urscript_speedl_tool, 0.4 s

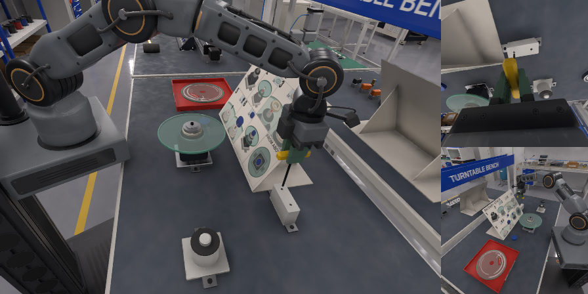R 184 337 407, 0 100 0, 23 0 -97, 17. Base. Camera 511, 4 63 78, 100 -6 0

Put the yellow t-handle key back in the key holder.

speedl(in_tool([0.001, -0.001, 0.020, 0.00, 0.00, 0.00]), a=5)
rq_move(254)
set_base([0.000, 0.000, 0.000])
